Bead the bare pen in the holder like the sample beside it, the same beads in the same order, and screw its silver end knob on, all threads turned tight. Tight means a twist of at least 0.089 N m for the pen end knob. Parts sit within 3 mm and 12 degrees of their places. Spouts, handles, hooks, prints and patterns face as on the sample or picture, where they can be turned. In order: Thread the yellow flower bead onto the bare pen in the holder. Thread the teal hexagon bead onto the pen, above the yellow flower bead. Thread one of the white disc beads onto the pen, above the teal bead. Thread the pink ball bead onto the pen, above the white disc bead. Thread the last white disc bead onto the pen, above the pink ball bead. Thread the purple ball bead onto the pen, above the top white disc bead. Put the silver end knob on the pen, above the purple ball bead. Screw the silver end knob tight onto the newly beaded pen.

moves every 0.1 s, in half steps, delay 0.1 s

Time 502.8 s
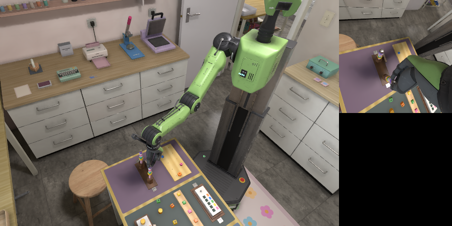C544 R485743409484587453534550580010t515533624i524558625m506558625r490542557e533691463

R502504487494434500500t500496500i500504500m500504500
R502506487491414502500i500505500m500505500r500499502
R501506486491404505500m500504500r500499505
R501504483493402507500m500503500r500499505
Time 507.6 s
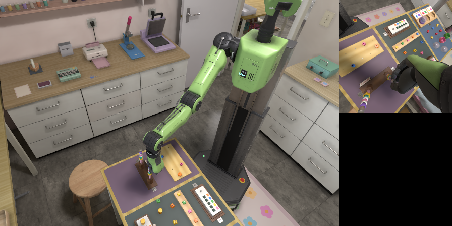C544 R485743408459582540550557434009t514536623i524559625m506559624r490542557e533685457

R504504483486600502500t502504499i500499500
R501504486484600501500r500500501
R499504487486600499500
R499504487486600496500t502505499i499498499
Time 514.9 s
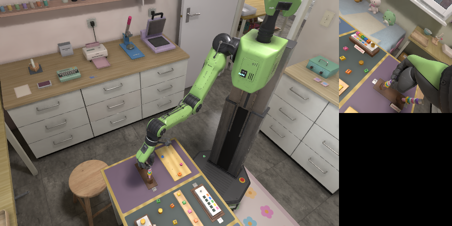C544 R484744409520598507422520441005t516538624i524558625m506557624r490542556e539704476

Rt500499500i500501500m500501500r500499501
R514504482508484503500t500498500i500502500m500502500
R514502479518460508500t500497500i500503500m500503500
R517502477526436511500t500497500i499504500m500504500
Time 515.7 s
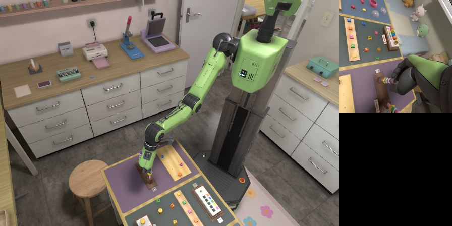C544 R485744408491591540483538409020t515530624i524565626m506564625r490540562e536695465

R519506483531406502500r500500504
R519506485528406499500
R518504487526406496500t500499500
R518504490522406494500
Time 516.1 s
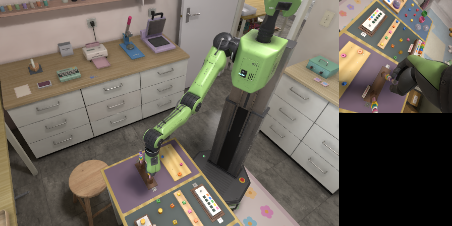C544 R485744408461583541544556429020t515530624i524565626m506564625r490540566e534687458

R516504491517404495500
R513504494513402494500
R512504495512404492500i500497499m501499500
R510504496509414492500t500503500
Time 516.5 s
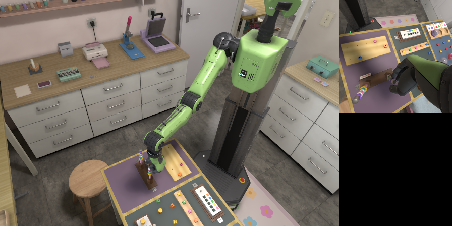C544 R485744408445582514580557483021t515529624i524564626m506564625r490540566e534685457

R509504495506428495500t500500501i500499500m500500501
R507504493504454496500t500504500i499499500m500498500
Rt501514496i499493498m499493497r500501498
R508504488501496501500t500503499i500499500m500498499r500501500
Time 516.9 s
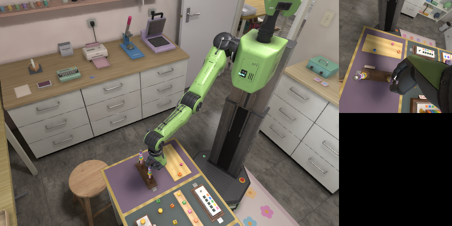C544 R486744408446584496583554514013t515534624i523561625m506561625r490540566e534686457

Rt500498501m500501501r500500501
Rt500495502i500503501
Rt500496501
Rt500502500i500498500m500498500
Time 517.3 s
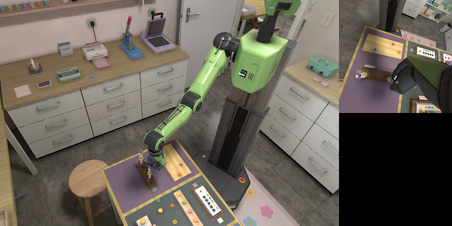C544 R485744408446584495583554514016t515531625i524562625m506562626r490540566e534686457

R509504486501502501500t500506498m500497499r500500499
R509504486500512503500t500503500i500498500m500498500
R511504485500534506500t500502500m500499500
R511506482498560507500t500505499i499497499m500498499r500500499
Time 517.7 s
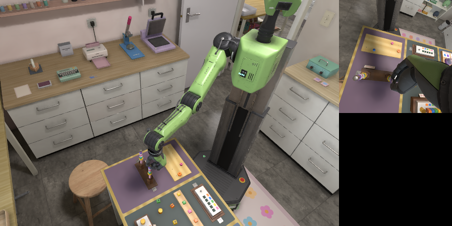C544 R485744408445583501583555504012t515534624i524561625m506560625r490540566e534686457

R509506481495582510500r500500497
R508506479492594510500t501506498m500497499
R507506481490598509500i500497499r500500497
R504504480488600508500r500500497
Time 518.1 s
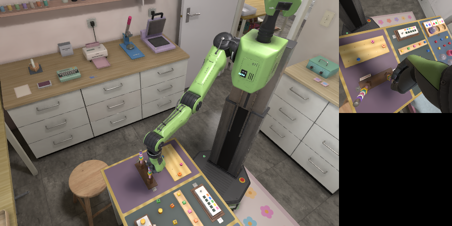C544 R485744408452581532563558449010t514535624i523560625m506559625r490540563e533685457

R504504483487600506500
R504504483487598504500t503505499r500501498
R502504485486598502500
R501504486484600501500r500501498
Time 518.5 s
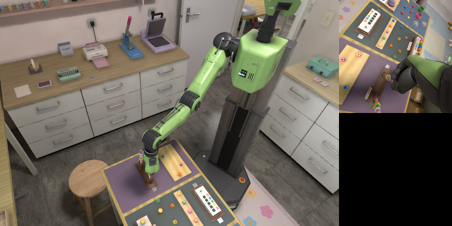C544 R485744408483586549509551414008t514536624i524559625m506559625r490541560e532687459

R499504487485600498500t503505499
R501506489486598494500t503506499m500497499r500501498
R502504490488600492500t503507498i499498499m500497499
R503506492489600491500i499497499r500501498
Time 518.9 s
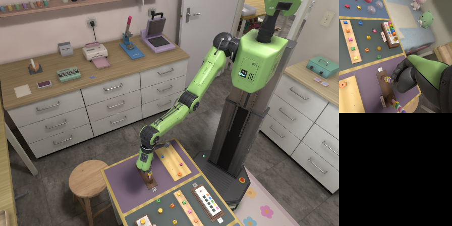C544 R484743408521591537448542426007t514536624i524559625m506558625r490542558e532690463

R502506493491598490500t503505499i499498500
R503506494492598488500t503506499
R505506493494600487500t503506498i499497499
R507508493496600487500t503507498
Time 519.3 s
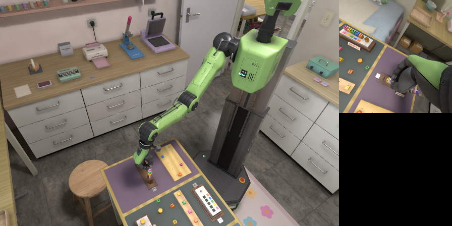C544 R484743409546589504414546477007t515536624i524559625m506558625r490543556e531694468

R509508492498600486500i499495499m500497499
R510506493501600486500t503505499i499496499
R512506492504600486500t504506498r500500501
R513506491505594488500t504508498i499496499
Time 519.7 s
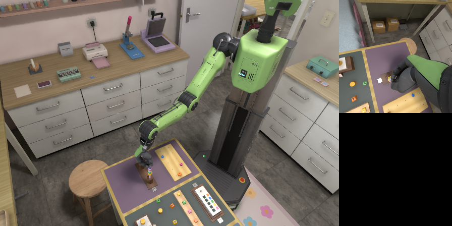C544 R484744409545583467426555539008t514535624i524559625m506557624r490543556e531695469

R513506488506580492500r499500500
R512506486506558495500t505509498r500500499
R511506485506530497500
Rt505510497m500499500
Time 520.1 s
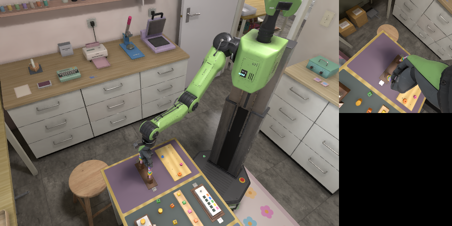C544 R484744410531582452453557568007t514535625i524558625m506556624r490543556e532695468

hold
Rt505509498i499497499m500500501
Rt503505499i500498499m500501500
R509506481501498501500t501501500i500499500m500500499
R508506482500488503500t500499500i500501500m500501499
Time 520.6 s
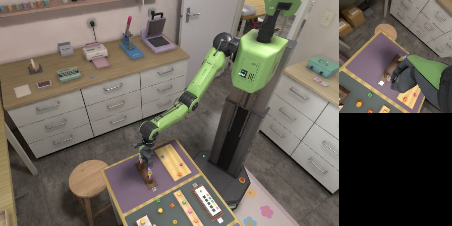C544 R484744410531582453454557568008t513534625i524558625m506556624r490543556e532695468

R507504481497464508500t500498500i500503500m500503500
R507504478494440514500t501497500i500505500m500505501
R507504478493420519500t501495499i500506500m500506500r500499502
R508502476495408524500m500505500r500499505
